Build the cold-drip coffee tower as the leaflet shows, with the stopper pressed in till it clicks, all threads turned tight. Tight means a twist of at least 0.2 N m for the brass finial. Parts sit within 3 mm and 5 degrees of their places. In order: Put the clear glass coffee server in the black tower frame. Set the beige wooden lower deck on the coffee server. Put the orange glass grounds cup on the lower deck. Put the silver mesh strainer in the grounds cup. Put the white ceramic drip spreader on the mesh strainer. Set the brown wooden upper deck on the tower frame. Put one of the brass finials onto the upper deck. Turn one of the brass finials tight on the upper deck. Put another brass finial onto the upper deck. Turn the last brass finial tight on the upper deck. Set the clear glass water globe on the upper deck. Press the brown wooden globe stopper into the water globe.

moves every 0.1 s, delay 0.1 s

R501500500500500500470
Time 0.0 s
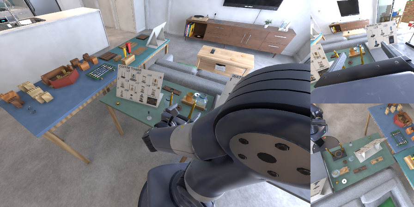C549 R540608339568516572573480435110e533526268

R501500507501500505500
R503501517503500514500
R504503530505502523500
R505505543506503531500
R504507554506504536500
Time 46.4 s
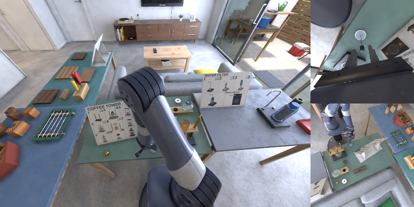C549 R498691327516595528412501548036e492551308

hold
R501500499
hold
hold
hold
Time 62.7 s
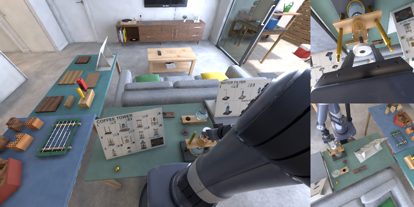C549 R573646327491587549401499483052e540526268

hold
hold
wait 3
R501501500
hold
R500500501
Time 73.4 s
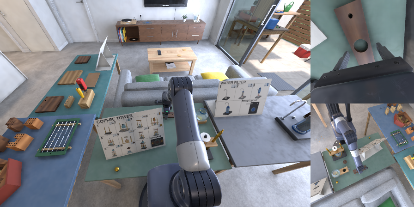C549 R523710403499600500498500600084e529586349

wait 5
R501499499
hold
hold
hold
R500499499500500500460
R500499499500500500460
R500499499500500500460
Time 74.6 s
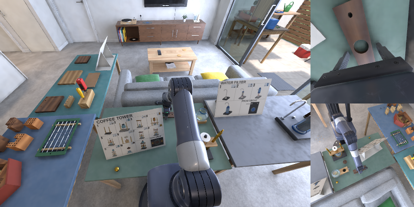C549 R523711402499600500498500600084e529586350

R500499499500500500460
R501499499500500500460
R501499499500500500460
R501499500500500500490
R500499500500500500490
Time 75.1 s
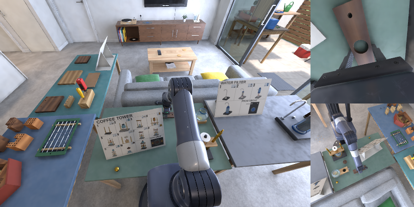C549 R523711402499600500498500600058e529586349

R500500499500500500490
hold
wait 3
R501487499
R502473498
R508460493
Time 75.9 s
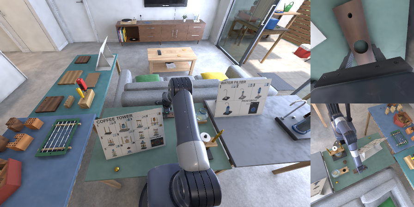C549 R523710402499600500498500600058e529585349

R515454487
R520452484
R521452483
R521452482
R520453483500501500500
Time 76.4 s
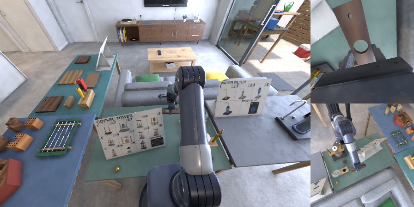C549 R531686396499600500498500600058e534564338

R521452483
R521451482
R521453480
R520453478
R520454475
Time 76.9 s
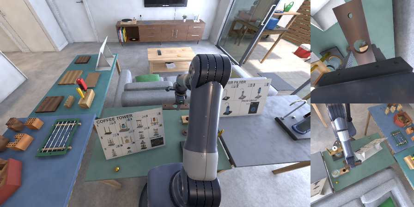C549 R542660387499600501499499600058e539546321

R520456473
R519458469499499500500
R517462465
R514467460500499500500
R512473455500498500500
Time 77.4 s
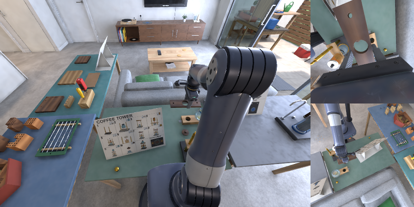C549 R552637371499600501498499600058e542533300

R512480450499498500500
R513487448499498500500
R515493448500498500500
R518498448
R520503449499499499500
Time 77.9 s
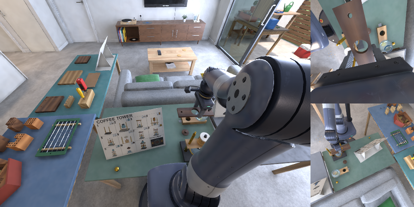C549 R559627345498600501494498600058e539527274

R521507450
R522510451499499500500
R523511453
R524513454499499499500
R522513458499499499500
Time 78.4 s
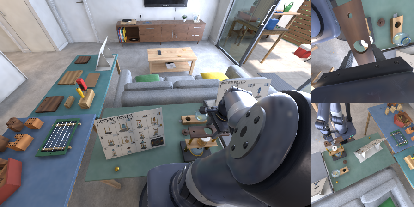C549 R570631319498600502493498600058e532526258

R517511474
R511507492
hold
hold
hold
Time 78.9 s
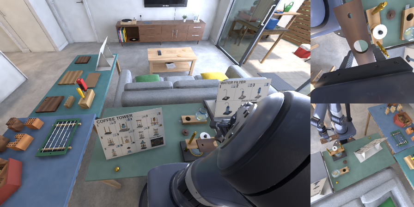C549 R578636307499600501492499600058e530527258

hold
hold
R501500501
hold
R500500501
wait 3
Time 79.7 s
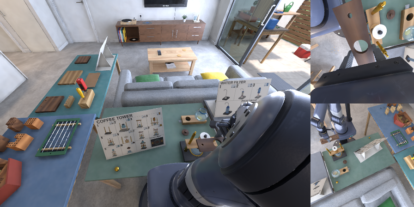C549 R578636307499600501492499600058e531526259

R499500512
R498500525
R497500533
R496500534
R496502531
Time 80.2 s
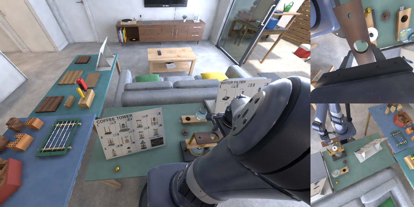C549 R577636318499600500492500600058e535526263

R498505524
R499508514
R500510504
R500510500
R500510499
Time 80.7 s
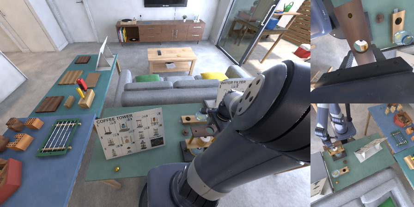C549 R576640327499600501492499600058e541526272

R500510500
R500510500
R500506500
hold
hold
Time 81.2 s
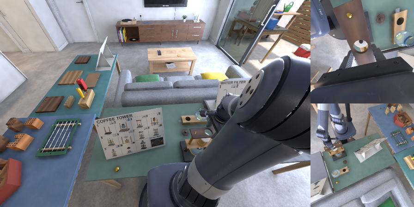C549 R576644327499600501492499600058e543527275

R500501499500500500516
hold
hold
hold
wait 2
R498487500500498500500
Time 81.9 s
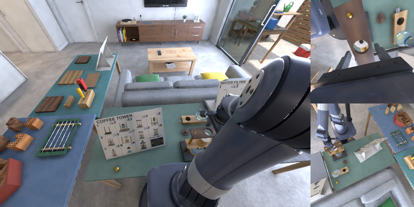C549 R576644327499600501492499600074e543527275

R492476498500495500500
R474477494500486500500
R456483491500476500500
R446489489500469500500
R441494488500464500500
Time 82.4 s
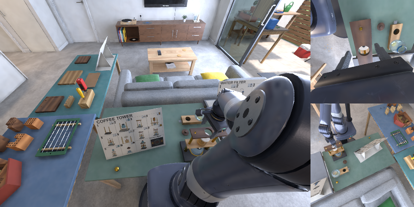C549 R565635325499600501472499596074e536526263

R440499487500462501500
R441505488500461501500
R442511489500459501500
R442517489499458501500
R444523489499457501500
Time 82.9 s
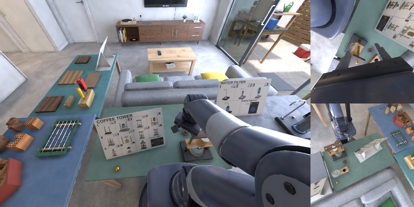C549 R533636318500600501416500554074e538527249

R446527490500457501500
R447529491500458501500
R447530490499457501500
R447531490499456501500
R447532489500456501500
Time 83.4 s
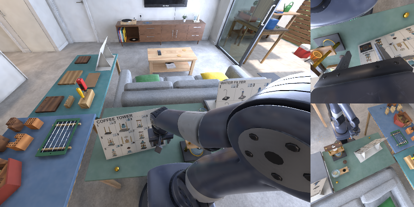C549 R504650312501600500403501477074e534526268

R447532489500456501500
R448532488499456501500
R449533488499456501500
R451533487500457501500
R450534486500456501500
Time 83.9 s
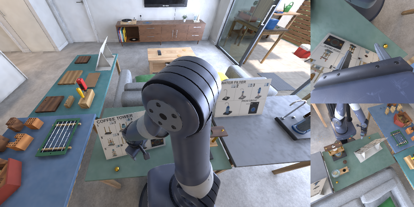C549 R476667306501600500450500413074e508533284

R450534486499455501500
R450535486499455501500
R453534486500457501500
R457533487500460501500
R464530489500466501500
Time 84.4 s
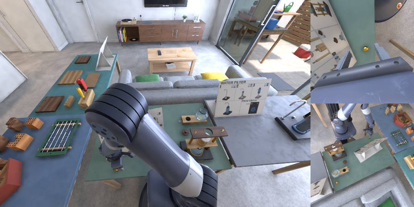C549 R449686299501600500530500405074e481549286

R477528493500478501500
R491524497500491501500
R498514499
hold
R501500500500500500500
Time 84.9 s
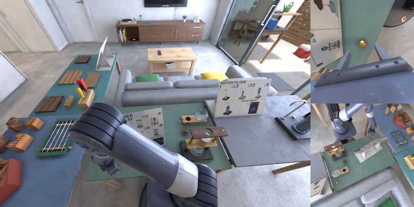C549 R439699295500600500560500420074e469561286

R501500500
R501501500500500500474
R502508500
R502516500
R502519501499500500500
R502520501
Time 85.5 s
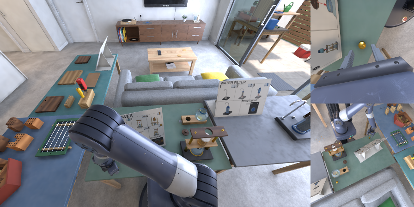C549 R439703295500600500561500420050e466564287

R502518500
R501515500
R501508500
R501502500
hold
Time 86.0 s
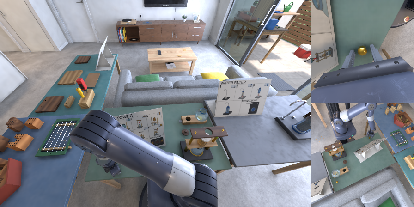C549 R439711296500600499561499420048e462571289

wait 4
R501499499
hold
hold
hold
R501499500500499500460
R501499500500499500460
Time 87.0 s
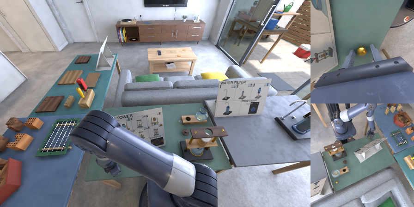C549 R440711295500600499561499421048e462571289

R500499500500500500460
R500500500500500500464
R501500500
hold
R501500500
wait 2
R502487500
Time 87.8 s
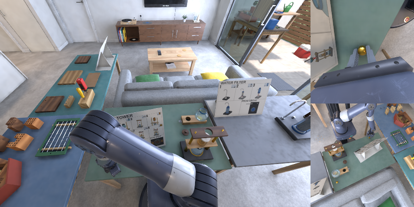C549 R439711295500600499561499421025e462571289

R505474501
R516465505500499501500
R530462508500498500500
R537461510500497500500
R540462511500497499500
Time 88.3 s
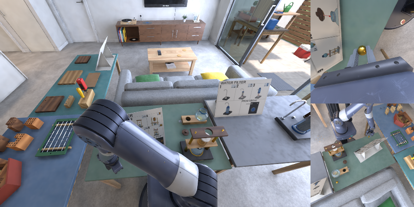C549 R446697297500600499562500422025e472558289

R540463511500497499500
R541463511500497500500
R543463510500497500500
R542465510501497499500
R543465510501497499500
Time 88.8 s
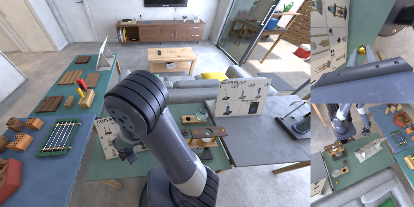C549 R468677303499600499567500426025e496540288

R543466509500497499500
R545467508500497500500
R546468508500497500500
R546468508500497499500
R547469508
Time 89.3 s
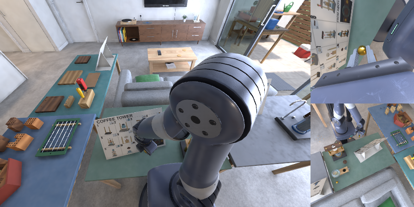C549 R491659308499600499571500430025e524528277

R547471508500497499500
R548473509500496499500
R551474509500495499500
R551477509501495499500
R552480510501494499500
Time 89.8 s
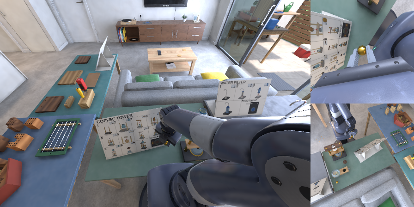C549 R517643312498600499576500435025e540527256

R553482511500493498500
R552485511500492498500
R549488511500492499500
R538495512500494499500
R525501513500496499500
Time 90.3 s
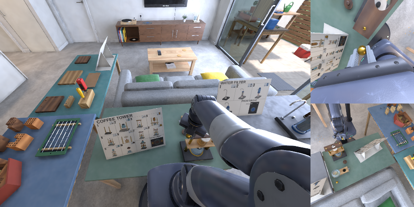C549 R544635318498600500584501445025e534527249

R513502509
hold
hold
hold
hold
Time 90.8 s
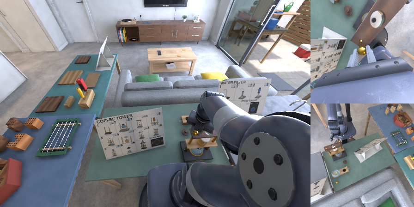C549 R551635321499600500585501448025e534527255

hold
R500500501
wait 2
R500500500
hold
R501500501
R504501505
R507502508
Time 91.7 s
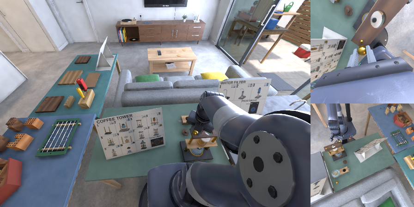C549 R551635321499600500585501448025e534527255

R507504508
R504506506
R502508503
R501508500
R500505500
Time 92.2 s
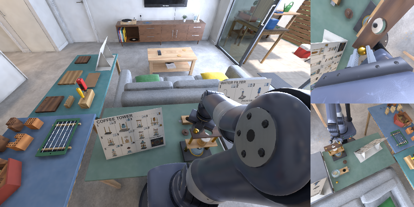C549 R553638325499600500585501448025e536526261

hold
hold
hold
R499501500
R500503500500504500500
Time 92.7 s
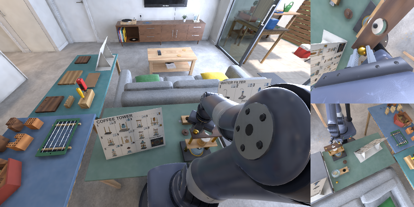C549 R553639325500600500585500448025e536526262

R499502500500525500500
R499502500500547500500
R499502500500557500500
R499502500500560500500
R499502501500560500500
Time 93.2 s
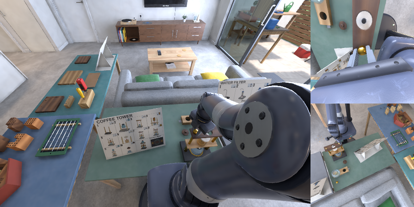C549 R553640325500600500533500406025e536526263

R499502501500560500500
R499502501500560500500
R499502501501560500500
R499502501501560500500
R499502501500561500500
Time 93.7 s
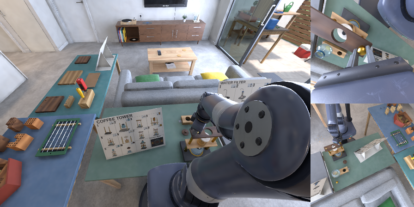C549 R553640325500600500430500429025e536526263

R499502501500559500500
R500502500501560500500
R500501500501561500500
R500501500500560500500
R500501500500560500500
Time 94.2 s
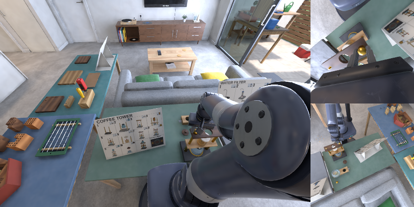C549 R554640325500600500405500532025e536526263

R500501500500560500500
R500501500500560500500
R499501500501559500500
R499501500500561500500
R499501500500559500500
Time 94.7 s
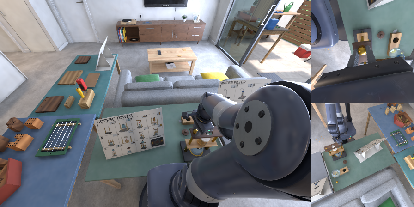C549 R554640325500600500487500599025e536526263

R499501500501559500500
R499501500500560500500
R499501500500560500500
R499501500501559500500
R499501500500561500500
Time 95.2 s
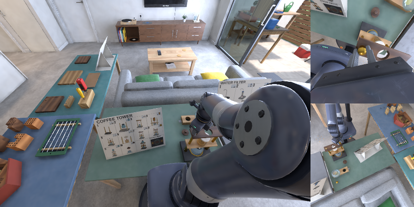C549 R554640325499600500583501556025e536526263

R499501500500556500500
R499501500500536500500
R499501500500512500500
hold
hold
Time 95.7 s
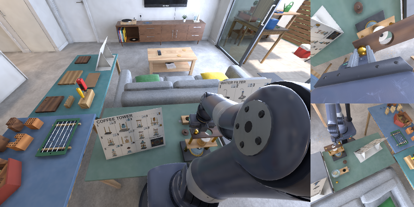C549 R554640325499600500600501495025e536526263

R499501500500476500510
R499501500500451500509
R500501500500441500500
R501500500500440500500
R501499501500440500500
